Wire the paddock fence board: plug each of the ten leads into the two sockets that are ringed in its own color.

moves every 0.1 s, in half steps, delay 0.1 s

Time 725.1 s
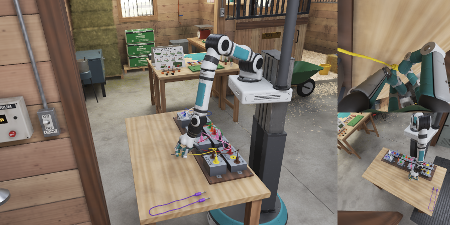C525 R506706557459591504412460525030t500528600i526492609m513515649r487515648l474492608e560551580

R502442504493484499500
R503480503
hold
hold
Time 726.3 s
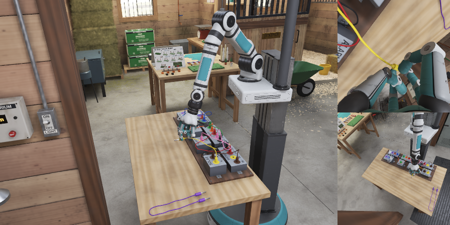C525 R513682555469593481406467493030t500528600i526492609m513515649r487515648l474492608e570532593

R548466495503466492500
R548472495505466491500
R546474495508464492500
R545474494510464493500
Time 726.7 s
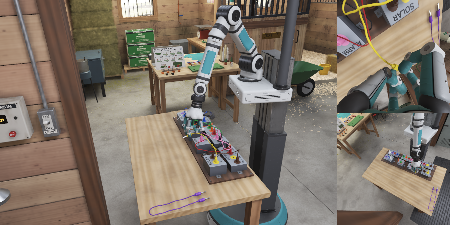C525 R524674554482595477410474465030t500528600i526492609m513515649r487515648l474492608e577525598

R547476493511464495500
R545480494514466496500
R545482494514466498500
R543484492514466498500
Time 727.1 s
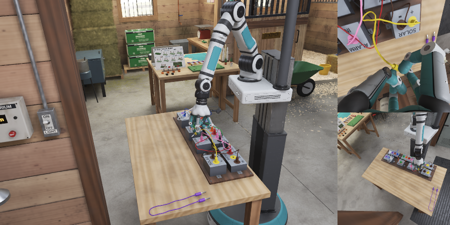C525 R534670552490598482422481440030t500528600i526492609m513515649r487515648l474492608e583522598

R543484492514466498500
R541486493517466499500
R539488494518466501500
R539488494517468504500
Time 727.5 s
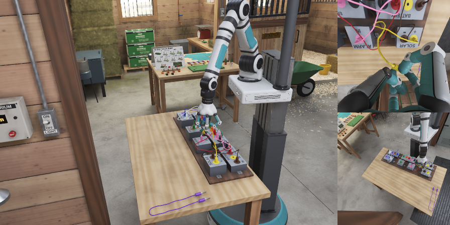C525 R542667551494599491438489422030t500528600i526492609m513515649r487515648l474492608e587521597

R539488494517468504500
R539490494519466503500
R537492495519468505500
R537492495518468505500
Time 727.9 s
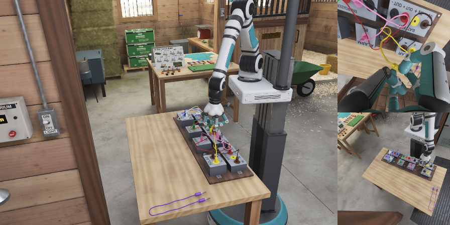C525 R550665549492600503460500408030t500528600i526492609m513516649r487515648l474492608e592520594

R537492495518468507500
R537494495518468507500
R534496494517468508500
R534496494517468510500
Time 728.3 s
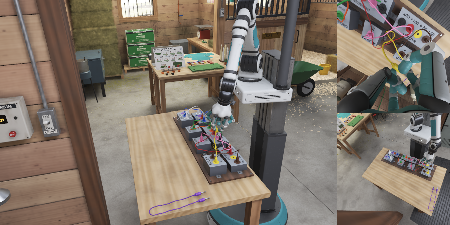C525 R559664548484597515486513402030t500528600i526492609m513515649r487515648l474492608e599520590

R535496496517470510500
R533496496517470510500
R532498497518468512500
R533500496516468513500
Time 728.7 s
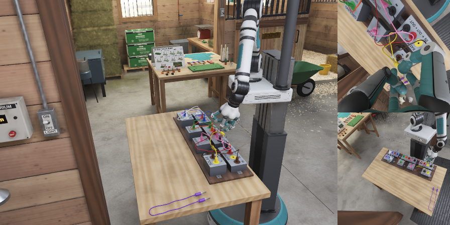C525 R565663546473594522506524403027t500528600i526492609m510515648r490516647l474492608e603520587

R533500496516468513500
R532500497516470513500t500500499
R530502498515470513500
R530504498515468513500
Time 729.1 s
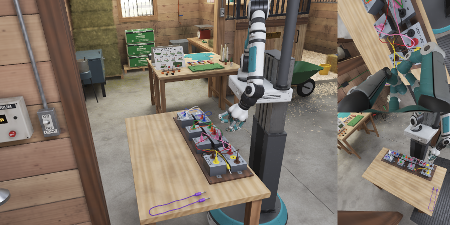C525 R572663545456586525527539412026t500528600i526492609m509514647r490515647l474492608e610522582

R530504498515468515500
R528508499515470515500t500500501
R525512498515470515500
R522518499517470514500
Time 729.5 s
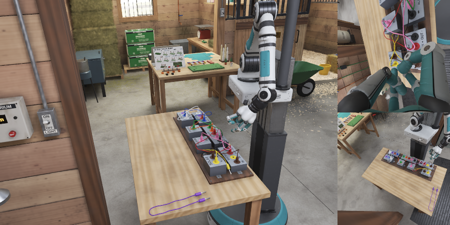C525 R577664544443579523540551424026t500528599i526492609m509514647r490515647l474492608e616524578

R513524501518472516500
R507528501519472518500
R503532503517472519500t500500499
R502532504516472517500
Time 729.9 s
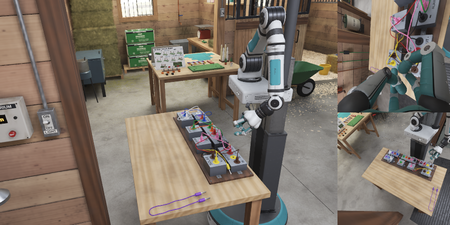C525 R580670544427566518548568445026t500528600i526492609m509514647r490515647l474492608e624534566

R500532504516472517500
R500532504517472519500
R502534504516472517500
R502534504516470517500t500500501
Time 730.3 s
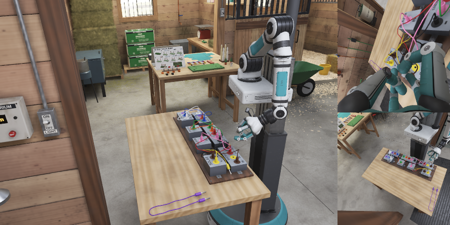C525 R580676544417555511548579462026t500528599i526492609m509514647r490515647l474492608e629542559

R500536504516470517500
R500542504513474514500
R499552503509486507500
R499552503505496502500t500500499
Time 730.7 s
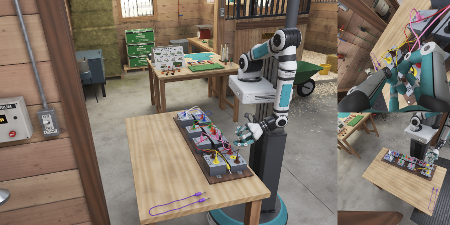C525 R580684544410544498543588482026t500528600i526492609m509514647r490515647l474492608e635555551

R499540503504500500500t500499499
R499524503
R497510503
R496502502500500500500
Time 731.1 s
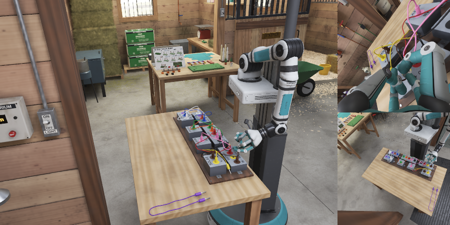C525 R580693544410543498542589486025t500528599i526492609m509514647r491514647l474492608e637564547

Rt500501501
hold
hold
hold
R497500503
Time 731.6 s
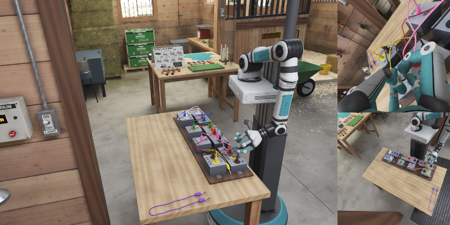C525 R580693544410543498542589486026t500528600i526492609m509514647r491514647l474492608e636565547

hold
Rt500499499
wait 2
R498464501497502497500
R498430501494504492500t500500501
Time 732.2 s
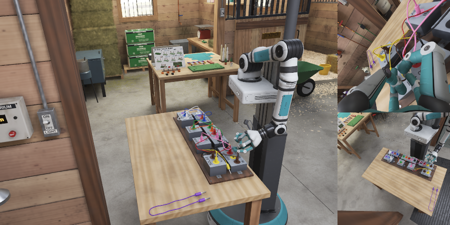C525 R580693544410543498543589486025t500528599i526492609m509514647r491514647l474492608e636565547

R496438502494508481500
R494462502497514473500
R492474501498518470500
R487478501496518471500t500500499
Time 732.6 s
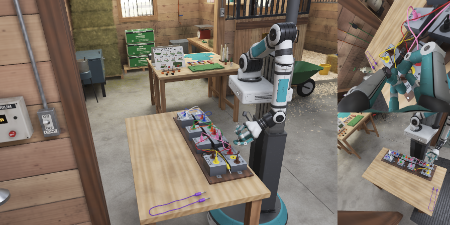C525 R579681544419559504557579478025t500528600i526492609m509514647r491515647l474492608e628544558

R482482503496518471500t500500498
R479486507495518469500
R475490509494518470500
R475492509492516471500t500500501
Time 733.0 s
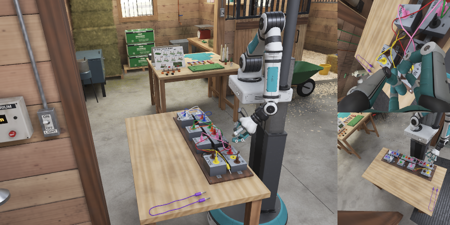C525 R576679545433574511568566468025t500528598i526492609m509514647r491515647l474492608e619535564

R475494507489516470500
R473496507487516471500
R474498509485514471500
R474500509484512472500
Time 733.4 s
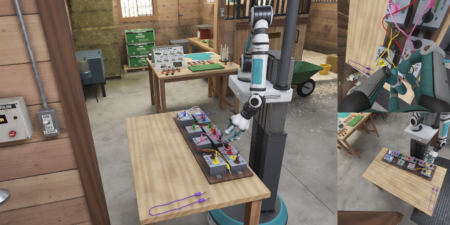C525 R570678546455589510577544453025t500528600i526492609m509514647r491515647l474492608e606527575

R472502510482512473500
R472502510481512476500
R471504513477512477500t500500499
R471508513475512478500
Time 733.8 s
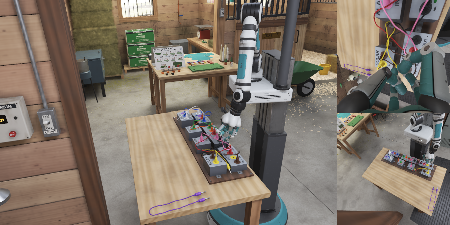C525 R565680548474597499578521441025t500528599i526492609m509514647r491515647l474492608e597524582

R470512511472510481500
R472514512473510483500t500500501
R483514512478508485500
R486510508483504492500
